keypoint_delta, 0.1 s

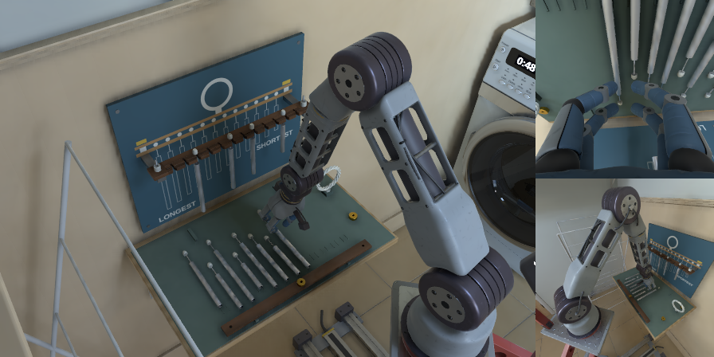R 17 1079 906, -22 94 25, -83 -5 -55, 18, tips 19 -17 147, 18 17 147, -18 17 146, -18 -17 147. Base. Camera 1165, -1 71 70, 100 1 0

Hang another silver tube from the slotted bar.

R499521514531511458539513462t500500500i500500500m500500500r500500500 B500500500
